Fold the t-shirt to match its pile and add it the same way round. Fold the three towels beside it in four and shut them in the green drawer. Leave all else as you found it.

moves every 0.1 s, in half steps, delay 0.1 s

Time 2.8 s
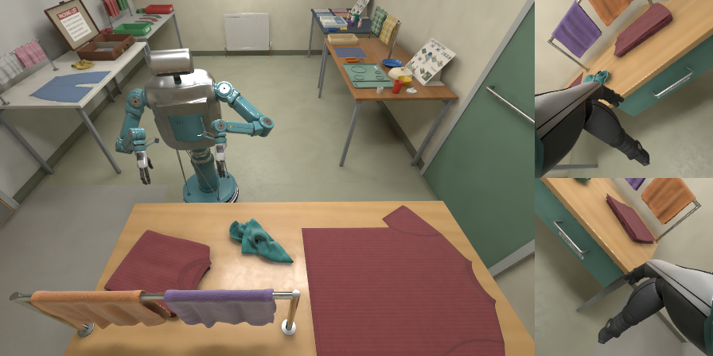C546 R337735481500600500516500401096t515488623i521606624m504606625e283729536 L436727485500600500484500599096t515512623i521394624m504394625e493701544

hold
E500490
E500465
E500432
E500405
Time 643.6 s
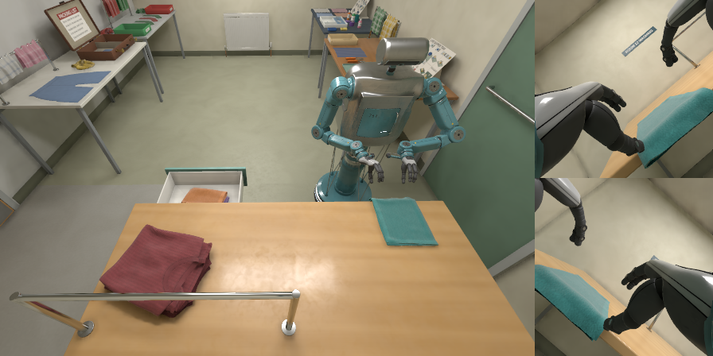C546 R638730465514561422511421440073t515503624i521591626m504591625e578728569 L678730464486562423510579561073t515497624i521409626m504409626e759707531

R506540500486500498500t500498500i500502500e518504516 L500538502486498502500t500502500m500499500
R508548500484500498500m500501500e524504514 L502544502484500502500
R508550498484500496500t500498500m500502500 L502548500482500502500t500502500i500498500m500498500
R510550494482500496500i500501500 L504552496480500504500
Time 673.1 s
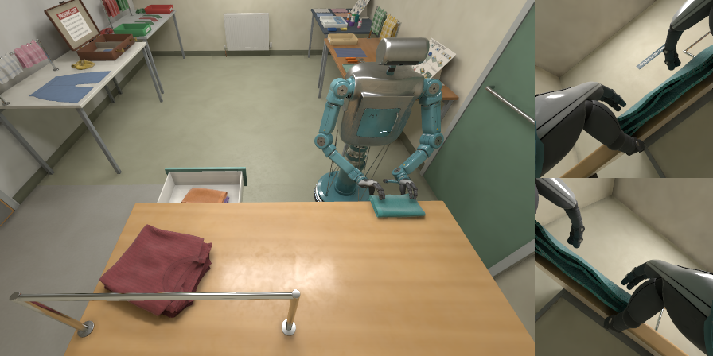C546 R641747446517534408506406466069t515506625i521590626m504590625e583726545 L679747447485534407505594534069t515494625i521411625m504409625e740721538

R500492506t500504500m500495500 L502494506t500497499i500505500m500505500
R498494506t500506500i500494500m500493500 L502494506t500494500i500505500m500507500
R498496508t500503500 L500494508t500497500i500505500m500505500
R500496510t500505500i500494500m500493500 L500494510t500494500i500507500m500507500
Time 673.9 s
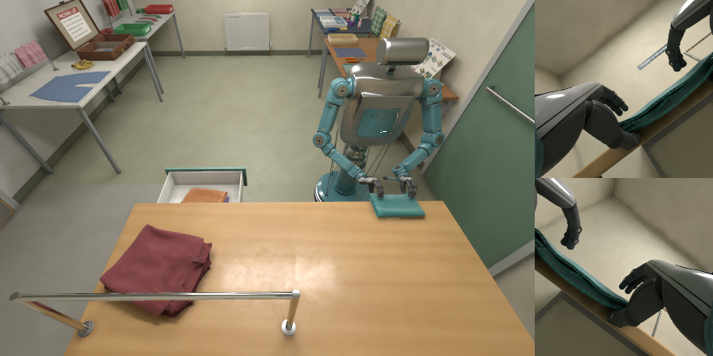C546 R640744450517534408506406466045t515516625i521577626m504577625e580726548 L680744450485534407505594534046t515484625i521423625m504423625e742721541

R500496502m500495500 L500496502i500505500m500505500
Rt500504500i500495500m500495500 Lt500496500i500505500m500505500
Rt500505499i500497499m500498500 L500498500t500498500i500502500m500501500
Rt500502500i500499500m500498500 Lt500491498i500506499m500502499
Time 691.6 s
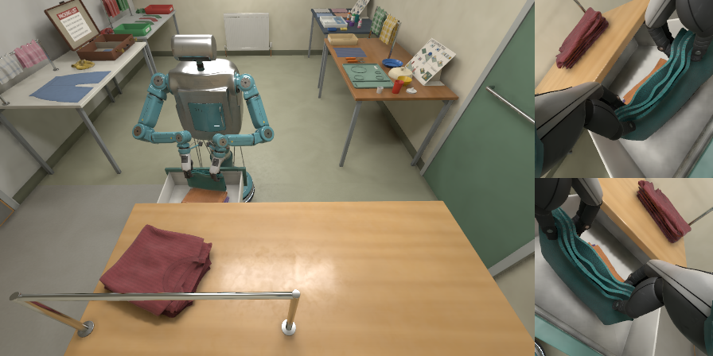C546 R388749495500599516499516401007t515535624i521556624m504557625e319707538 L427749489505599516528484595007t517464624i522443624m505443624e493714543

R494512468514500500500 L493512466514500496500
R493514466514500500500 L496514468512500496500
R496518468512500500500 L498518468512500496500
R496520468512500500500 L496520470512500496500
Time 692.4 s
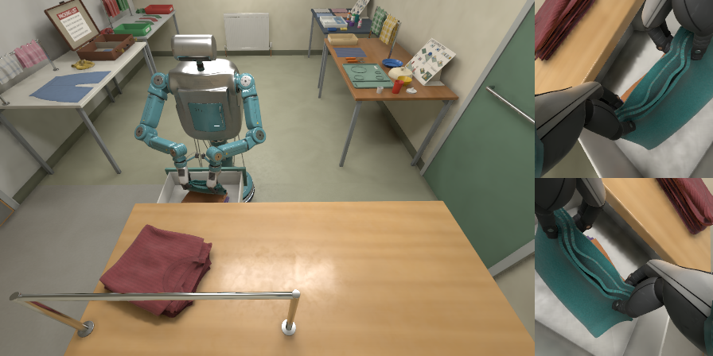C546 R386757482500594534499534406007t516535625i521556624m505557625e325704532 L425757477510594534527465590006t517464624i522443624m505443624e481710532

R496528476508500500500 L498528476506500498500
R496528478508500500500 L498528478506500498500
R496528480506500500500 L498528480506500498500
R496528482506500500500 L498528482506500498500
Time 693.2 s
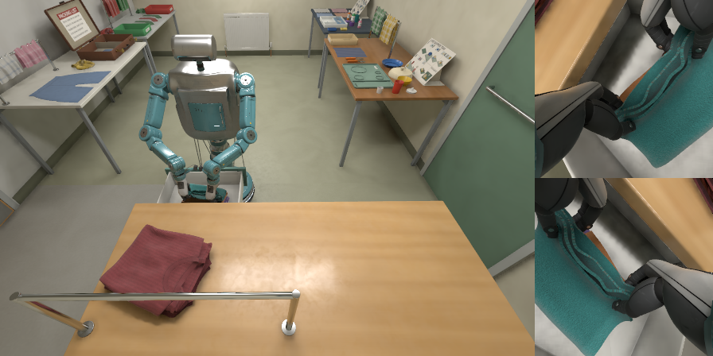C546 R385768475501590543499543410007t516534625i521556624m504556624e333703528 L424768469513590542525456586006t517464624i522443624m505443624e469705526

L502504500500500500500
hold
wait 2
Rt502522492m500495498
Rt501520493i500490497 L500498498t501480492m500506498
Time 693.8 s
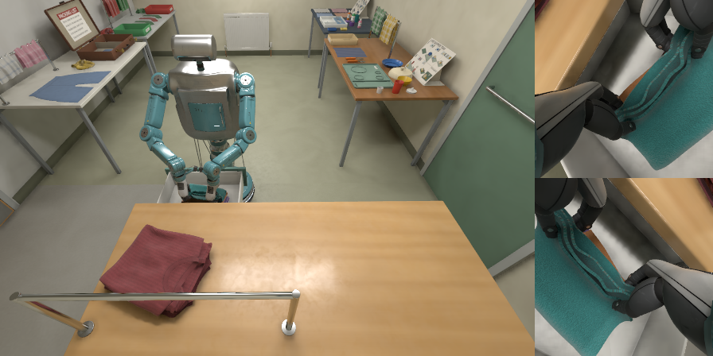C546 R385769474501590543499543410007t516534625i521556624m504556624e334703528 L424769469513590542525456586006t517464624i522443624m505443624e468705526

R498500500t501516495i500493498m500497499 L502498498t500484495i499507498m500504499
Rt500506498i500500499m500501500 L502498498t499496498i499500500m499498500
R498500498502500500500t499498500i500506501m500506501 L502498498t498503500i499495501m499494501
R498498498t499500500i500504501m500503501 L502496498500500502500m500495501
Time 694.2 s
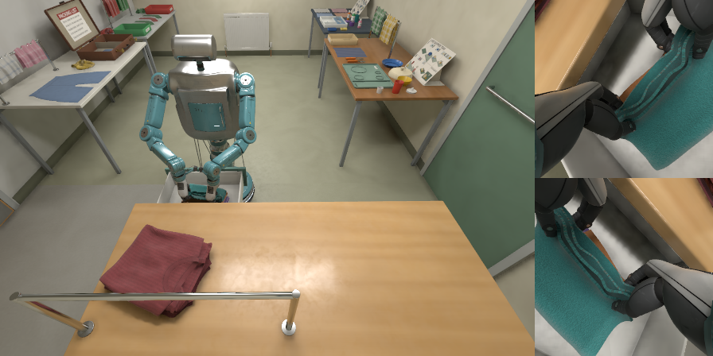C546 R384769474501590543499543410009t516534625i521558625m504558625e334703528 L424769468513590542525456586009t517466624i521441625m504442625e468705526

R498498498t499494499i500508500m500508500 L502498498t498508500i500492501m500491501
R498498498t499498499i500503500m500503500 L502498498t499505500i500496501m500497500
R498498498498500500500t499492499i500508500m500508500 Lt499510500i500491500m500493500
R500496498t500497500i500502500m500501500 L498498496498502500500t500502500i500498500m500499500
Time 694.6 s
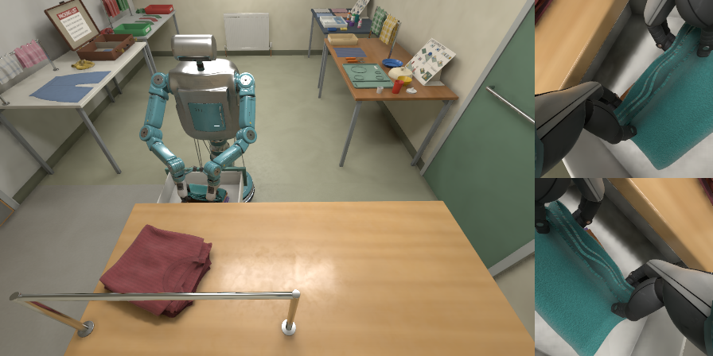C546 R384769474501590544499544410020t515530624i521565625m504565625e334703528 L424768468512590542526456586023t515472624i521434626m504434625e468705526

R500498498t500493500i500506500m500506500 L500498496t500506500i500495500m500494500
R498498496498500500500t500498500i500501500m500501500 L500498496498500500500t501501500i500499500m500498500
R498498494494500500500t500493500i500506500m500507500 L500498496496500502500t500507500i500494500m500493500
R498496494492500500500t500498500i500501500m500502500 L500496494492500504500t500501500i500499500m500498500
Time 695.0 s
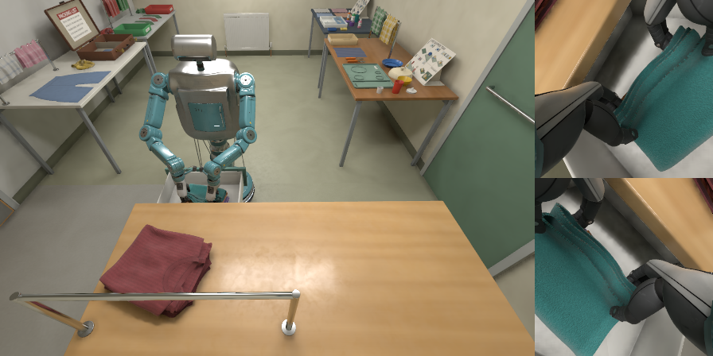C546 R383768473501591542499542409032t515523624i521570626m504570626e333703528 L424768467512591540526458587034t515478624i521428626m504429626e469705526

R498496496490500500500t500493500i500507500m500507500 L502496494490500504500t500506500i500494500m500494500
R498496496488500500500t500498500i500502500m500502500 L500496494488500502500t500501500i500499500m500498500
R498498494490500500500t500493500i500507500m500507500 L500498494490500502500t500507500i500493500m500493500e516502504
R498498494494500500500t500492500i500507500m500507500 L500498496494500502500t500507500i500493500m500493500
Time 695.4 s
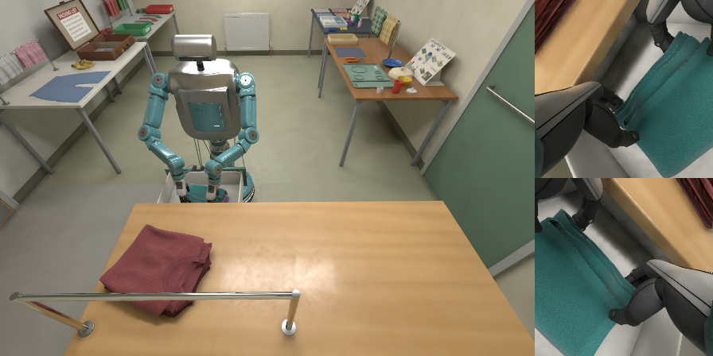C546 R383767472501594535499535406042t515518624i521576626m504576626e331704529 L424767465510594533527466590043t515482624i521424626m504424626e472706527

R500500496496500500500
R500500500 L500500500
hold
hold
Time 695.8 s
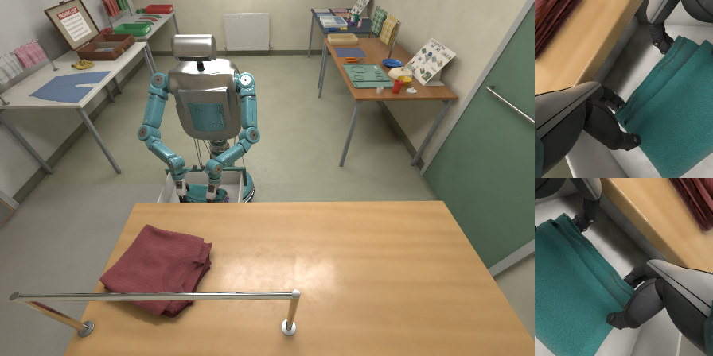C546 R383767471501594533499533406055t515511624i521582626m504582626e331704529 L424767465509594532527467590055t515488624i521418626m504418626e473706527

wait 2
R500500498t501498500i500502500m500502500 L500500500498500500500t500502500i500498500m500498500
R500500496
R500500496498500500500t500496500i500505500m500505500 L500500500496500502500t500505500i500496500m500496500
R500500494496500500500t500498500i500502500m500502500 L500500500t500503500i500498500m500498500
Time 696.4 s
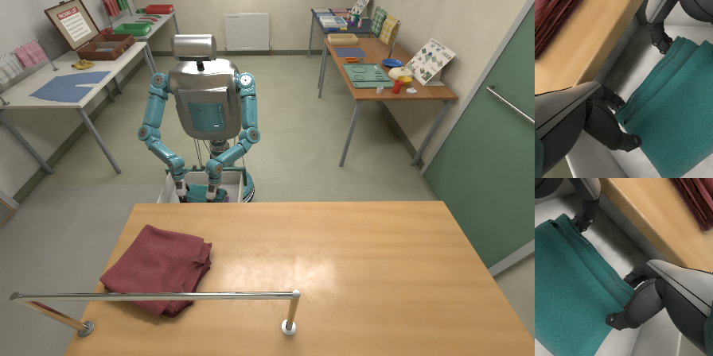C546 R383767470501595532499532405060t515509624i521584626m504584626e331704529 L424767465509595530528469591060t515490624i521415626m504416626e473706528

R498500494t500494500i500506500m500507500 L500500500496498500500t500507500i500494500m500494500
R498498494496500500500t500498500i500502500m500502500 L500498500494498500500t500503500i500498500m500498500
R498498494494498500500t500493500i500507500m500507500 L500500500492500502500t500507500i500493500m500493500
R498498494494498500500t500497500i500502500m501502500 L502500500492500502500t501503500i500497500m500497500
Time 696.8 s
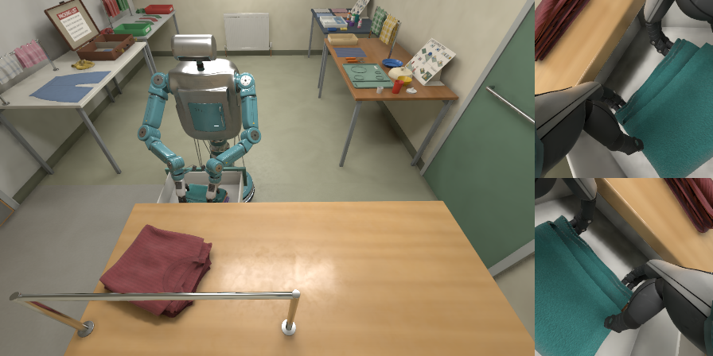C546 R382767469500596529499529404069t515505624i522589626m504589626e330704530 L424767464508596526527473592070t515496624i521411626m504411626e475708529

R496496496492500500500t500493500i500507500m501507500 L506498500490500502500t501507500i500493500m500493500
R494494496488502500500t500497500i500502500m500502500 L508496498486500504500t500503500i500497500m500497500
R492492498486500500500t500494500i500506500m500506500 L508494498484500506500t500506500i500494500m500494500
R492492498486500500500t500496500 L508494500486500504500
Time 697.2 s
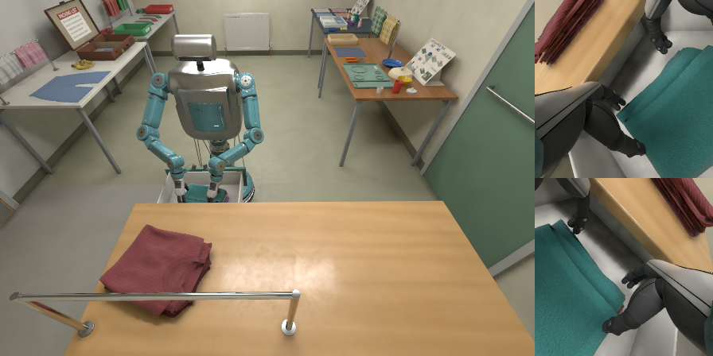C546 R382766468500597523499523403080t515499624i522594626m504594626e329704531 L425766464506598518528481594081t515501624i521405626m504406626e478709531

R494492500486500500500 L506492502486500504500
R496492502486500500500 L506494504484500504500
R498490502486500500500 L504492502484500504500
R498490502486500500500e484500508 L504492502486500504500
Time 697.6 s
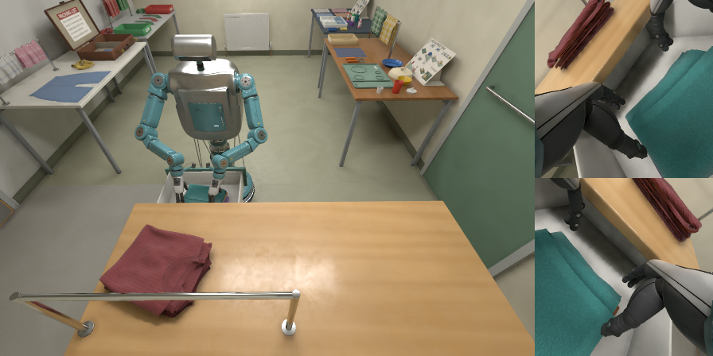C546 R380764468500599512499512401087t515496624i522598626m504598626e325705533 L427765464502600507528493596088t515505624i521401626m504402626e483712535

R498490502486500500500e484500506 L504490502486500504500
R500490504488500500500 L502492504488500504500
R500494504490500500500 L500494502490500504500
R498496502494500500500 L502496502492500502500
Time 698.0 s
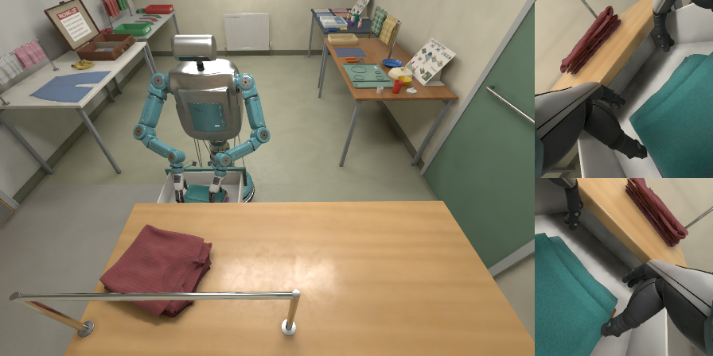C546 R380762468500600503499503400087t515496624i522598626m504598626e322706535 L427763464499600497528503596088t515505624i521401626m504402626e487714539

R500498502
R500498500498500500500 L500498500
hold
hold
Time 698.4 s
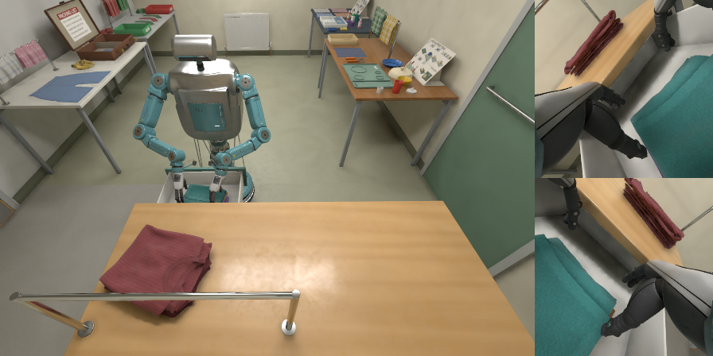C546 R380762468500600500499500400087t515496624i522598626m504598626e321706536 L427762464499600495528506596088t515505624i521401626m504402626e488715541

R502498502t500501500i499499500m500499500 L500498502498502500500
R502496502t500505501 L502494504496502502500
R504494504498498500500t500502500 L504492506494502502500
R504492504496498500500t500505500i500497500m500496500 L506490506494504502500
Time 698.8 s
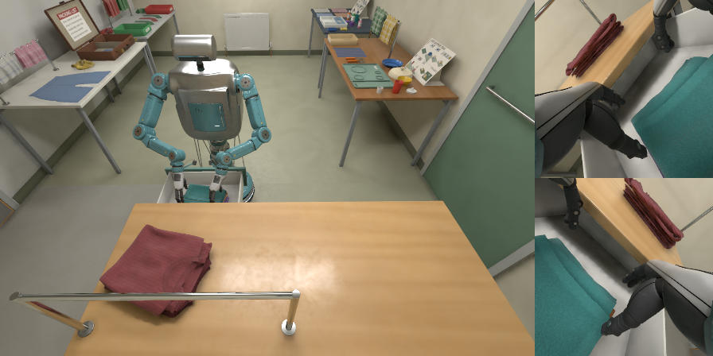C546 R380761468500600499500499400083t515498625i521597626m504597626e321706536 L427761465498600492529509595088t515505624i521401626m504402626e489715542

R506492506496500500500 L508486508492506502500
R506492508494500500500t500504500i500495500m500494500 L508484508492504504500
R508494510494498500500t500504500i500492500 L510486510492504504500
R506496508496498500500t500507500i500490500m500494500 L510486510492506502500
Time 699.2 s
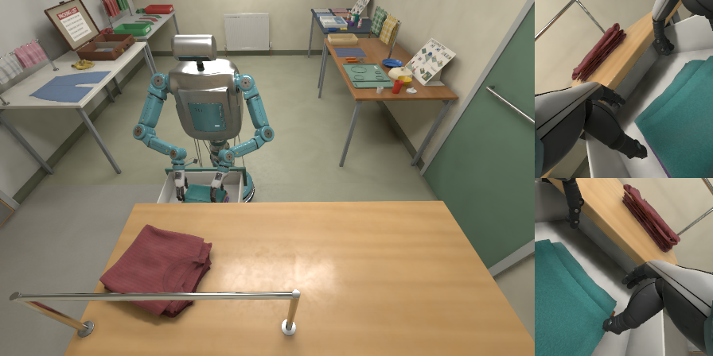C546 R382759470500600495500495400074t515503625i521591626m504591626e320707537 L429758466495599486532515593088t515505624i521401626m504402626e494715545

R508498510496498500500t500504500i500492500 L512486508492506502500
R510500510t500506500i500497500m500493500 L512484508494506502500
R510500512496498500500i500497500 L514484510496506502500
R512500514t500506500i500497500m500493500 L514486510496508502500
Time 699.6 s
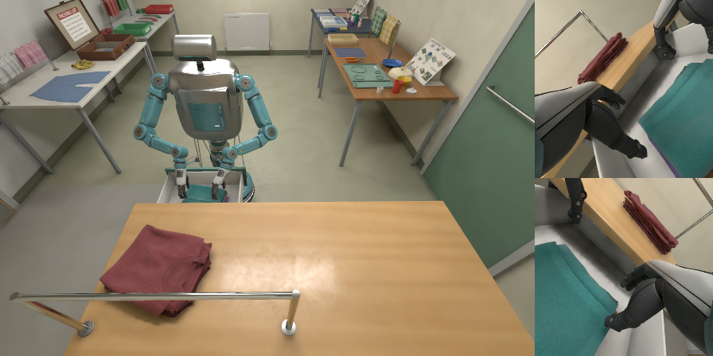C546 R384759472500600493502493400060t515509625i521584626m504585626e320708538 L432755468493598482536520591088t515505624i521401626m504402626e499714547

R512502514498498500500t500509500m500495500 L516486510498508502500
R514502514498498500500t500506500i500495500m500493500 L518484508498508500500
R514504516496498500500t500509500i500495500 L518484508498508500500
R514504518t500505500i500493500m500492500 L518486508498506502500
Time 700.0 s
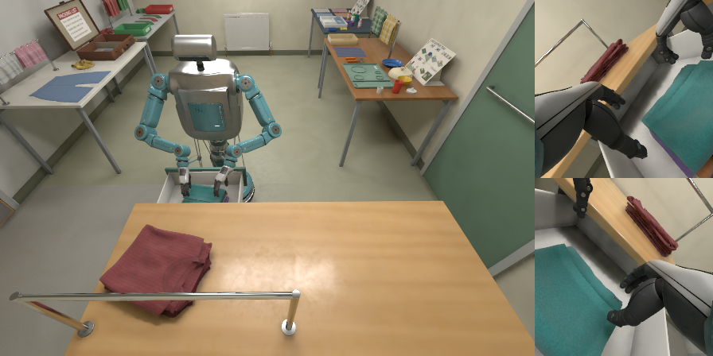C546 R387759475500600490503490401046t515517625i521578626m504577626e321710539 L435752470491598480542522588088t515505624i521401626m504402626e505711549

R516504518498498500500i500494500 L518486508498506502500
R516504516498498500500t500505500i500493500m500494500 L518486510498508502500
R514504516498498500500t500504500i500493500m500494500 L516486508498508502500
R514504516498498500500t500506500i500493500m500494500 L516490508498506500500
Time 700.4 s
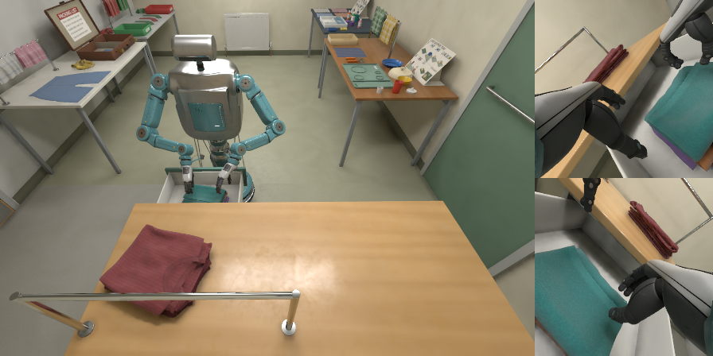C546 R390760479500599489504489401032t515523625i521570626m504570626e322711541 L439749472488597479546524586088t515505624i521401626m504402626e511708550

R514506516498498500500t500505500i500493500m500494500 L514490506498508500500
R514506516498498500500t500507500i500493500m500494500e504502502 L514490506498508500500
R516508516498498500500i500493500m500494500 L516490506498508500500
R516508516498498500500t500505499i500492499m500494499 L514490508500508502500
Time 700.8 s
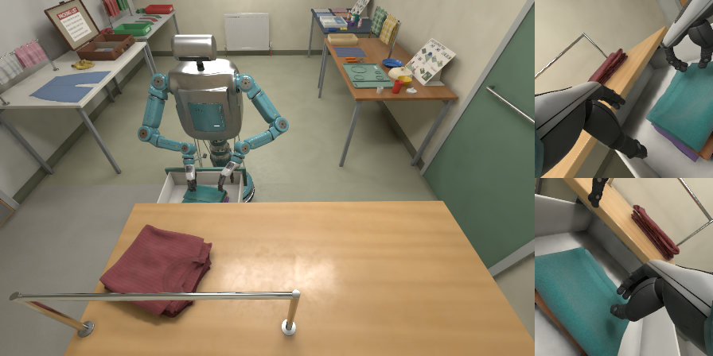C546 R393761482501599487506487401018t515529625i521562626m504562626e324712542 L442746473487597478551525582088t515505624i521401626m504402626e515705552

R514508516500498500500t500505499m500494499 L512492506500506502500
R512508514500498500500t500505500i500493500m500494500 L512494504500506500500
R510506512 L508496504
R508504508500498500500t500503500i500494500m500495500 L506496502500504500500
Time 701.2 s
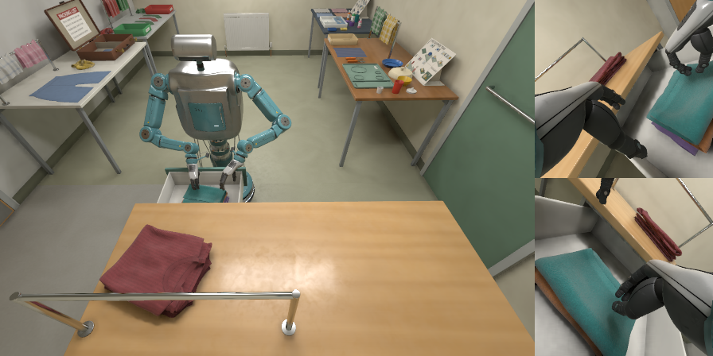C546 R396763485501599487507487401007t516534624i521555626m504556625e325714543 L444745474486597479554526580088t515505624i521401626m504402626e518702552

R504502504t500505500m500495500 L504498502
Rt500505500 L502500500
Rt499505500
Rt499505500
